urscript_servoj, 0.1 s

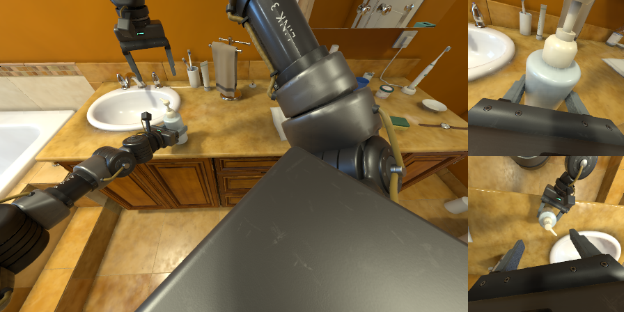R joints 131 11 -137 62 -80 51 154, 618 -258 310, 0 0 -100, 43 90 0, 90. L joints 76 -7 -101 63 -4 -7 -96, 631 -265 81, 40 -85 -34, -91 -42 0, 68. Torso joints 677. Camera 103 -55 544, 42 -45 -79, -73 -68 0
servoj([2.2836, 0.1955, -2.3826, 1.0893, -1.3924, 0.8958, 2.6932]) # right
rq_move(46) # right
servoj([1.3185, -0.1177, -1.7634, 1.0971, -0.0765, -0.1285, -1.6811]) # left
rq_move(97) # left
set_torso([0.677])

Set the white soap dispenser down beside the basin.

servoj([2.2839, 0.1973, -2.3805, 1.0921, -1.3922, 0.8934, 2.6952]) # right
servoj([1.3339, -0.1710, -1.7348, 0.9933, -0.0962, -0.1643, -1.6498]) # left
rq_move(118) # left
